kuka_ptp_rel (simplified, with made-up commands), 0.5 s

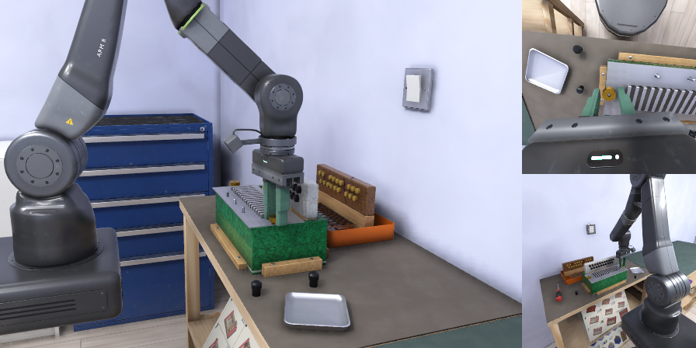R joints 8 30 102 0 48 161, 455 -123 112, 0 0 -100, -19 98 0, 32. Torso joints 487. Base. Camera 161 -893 387, 32 92 -23, 95 -32 1

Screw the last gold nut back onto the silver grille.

PTP_REL {A1 0.06, A2 0.08, A3 -0.14, A4 -0.01, A5 0.13, A6 -17.74}
